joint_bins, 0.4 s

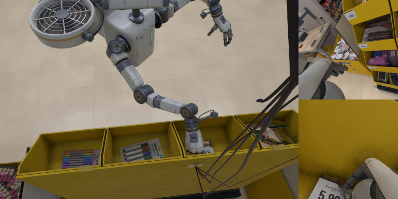R joints 66 14 -19 53 -5 -75 62, 692 -279 321, 35 7 -93, 60 -78 17, 0, tips 17 41 124, 17 50 125, 6 45 63, -10 43 56, -22 42 51. L joints 98 88 -69 123 86 -84 34, 384 308 408, 0 0 -100, -100 1 0, 96, tips 15 12 123, 21 -106 124, 4 -106 125, -13 -107 122, -28 -104 102. Torso joints 646. Camera 708 -672 1323, -33 39 -86, 75 66 1

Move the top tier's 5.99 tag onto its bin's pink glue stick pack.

127 127 128 126 129 133 127 0 128 128 128 128 128 128 128 128 128 128 128 128 128 128 128 128 128 128 128 128 128 128 255 128 128 128 128 128 128 128 128 128 128 128 128 128 128 128 128
